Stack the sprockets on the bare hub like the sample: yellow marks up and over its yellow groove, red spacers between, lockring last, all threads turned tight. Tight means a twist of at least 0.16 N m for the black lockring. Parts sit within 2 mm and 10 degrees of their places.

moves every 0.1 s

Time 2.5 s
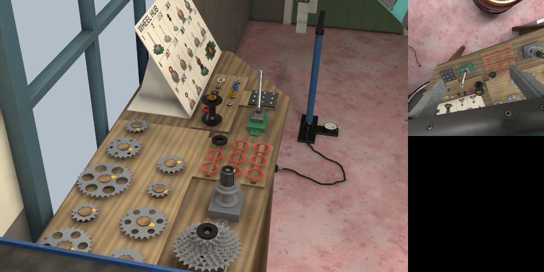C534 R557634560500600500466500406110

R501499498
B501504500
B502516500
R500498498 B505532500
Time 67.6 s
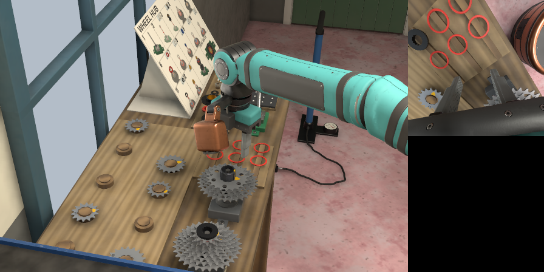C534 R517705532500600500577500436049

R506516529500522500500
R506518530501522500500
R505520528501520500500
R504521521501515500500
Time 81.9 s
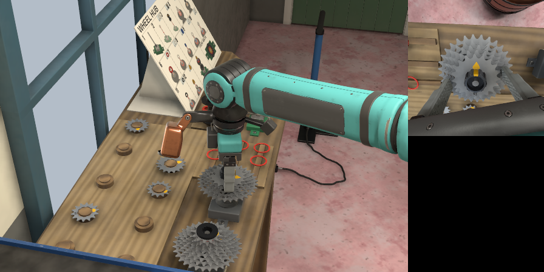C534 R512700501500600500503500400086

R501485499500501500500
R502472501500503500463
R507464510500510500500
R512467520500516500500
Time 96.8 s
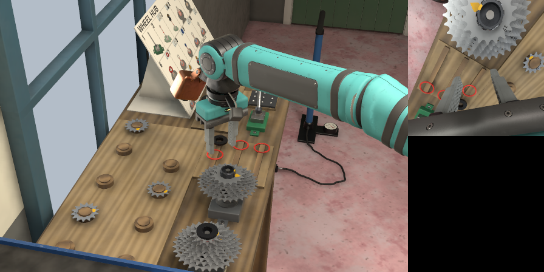C534 R509698524500600500415499448049

R494528550
R495529546
R495528542
R496526532
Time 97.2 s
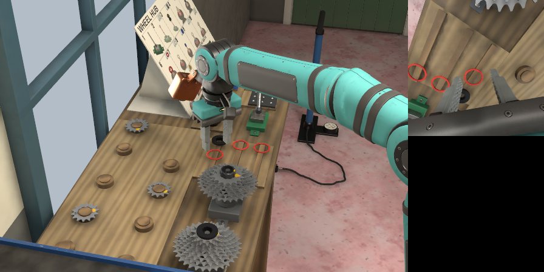C534 R506710544500600500415499448049

R497524521
R499517511
R500509504
hold
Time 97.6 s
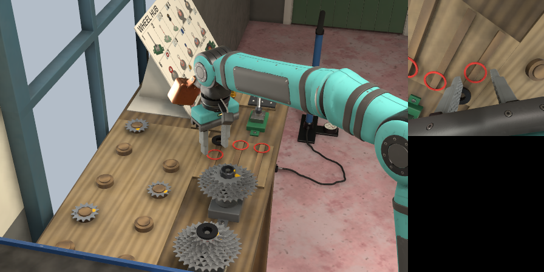C534 R505716548500600500415500448049

hold
hold
hold
R501505499
R501510499
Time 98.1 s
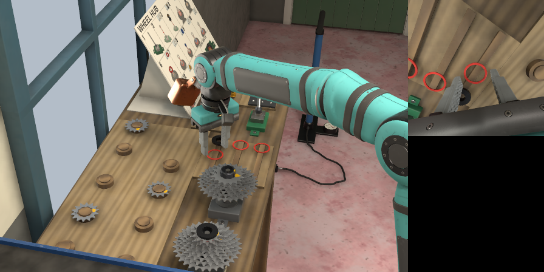C534 R506717548500600500415500448049

R501512499
R501507499
R501502499
hold
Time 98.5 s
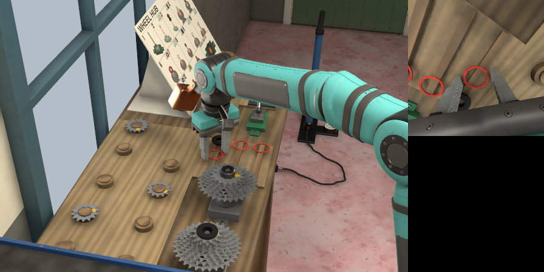C534 R506720548500600500415500448049

hold
R500499499500500500480
hold
hold
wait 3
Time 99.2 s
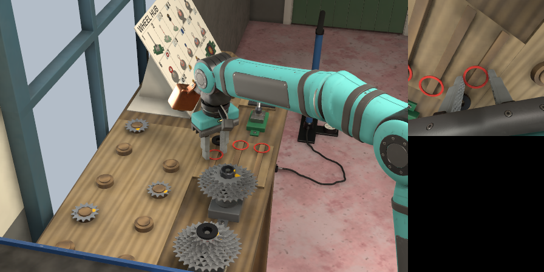C534 R506720548500600500415500448042

R501485495500495500500
R502471491500489500500
R503461480501480500500
R504462471500474500500
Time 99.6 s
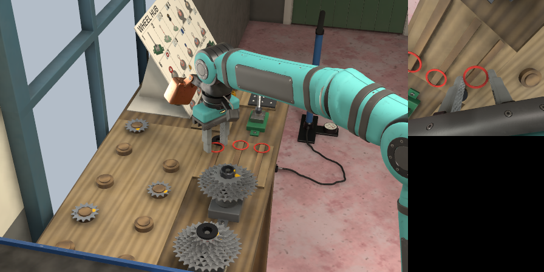C534 R506712546500600500422500438042

R505468465500469500500
R505472464500468500500
R505476464500467500500
R505478464500467500500
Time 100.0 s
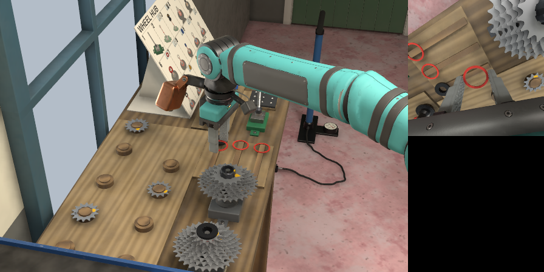C534 R508701532500600501457501410042

R505479463499467500500
R505480463499468500500
R505481462499468500500
R505482460500468500500
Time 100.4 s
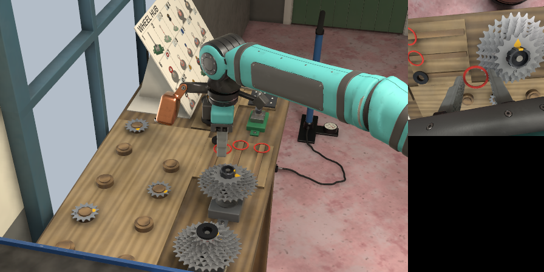C534 R509694518500600500497500400042

R506483458500468500500
R506485456500470500500
R505493462500476500500
R504501471500483500500
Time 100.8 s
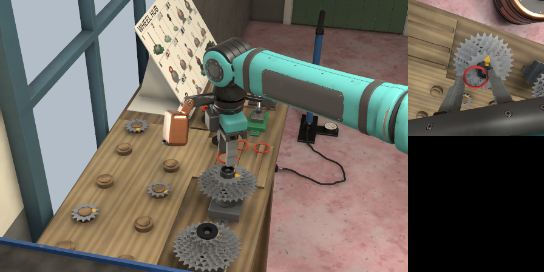C534 R511691504500600501531501405042

R503504484499491500500
R502502493499496500500
hold
hold
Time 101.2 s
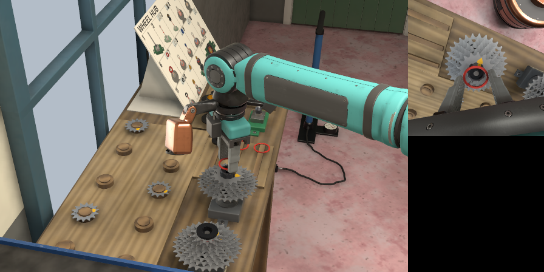C534 R512692502500600500537500407042

R500504499
R500509499
R500511499
R501509499
